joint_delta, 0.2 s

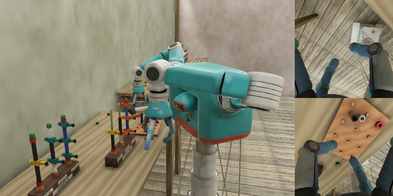R joints 87 137 -116 123 93 -65 -138, 170 -587 186, -3 -1 -100, -73 68 2, 33, tips 0 -23 123, 96 0 109, 0 23 124, -96 0 109. L joints 93 90 -71 114 -69 95 5, 389 361 366, 0 0 -100, 75 -66 0, 30, tips 0 22 123, 96 0 109, 0 -22 123, -96 0 108. Torso joints 429. Base. Camera 666 1101 728, -30 -91 -28, -95 32 -2

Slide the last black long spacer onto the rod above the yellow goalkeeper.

R445480447440519611503501t500501500m500499500r500500500 L500500500499500500500501t500500500i500500500m500500500r500500500 B500500500
